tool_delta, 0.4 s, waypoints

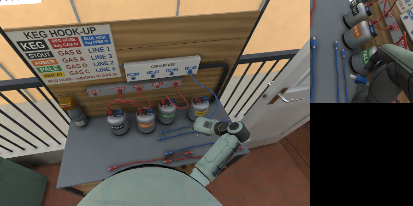R 255 772 420, 10 93 35, -89 -8 46, 5, tips 22 38 129, 24 71 129, 8 54 76, -14 52 67. Base. Camera 953, 0 78 63, 100 0 0

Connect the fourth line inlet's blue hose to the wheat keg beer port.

R430486446498465498495t502512494i502490496m500500500r500500500 B500500500
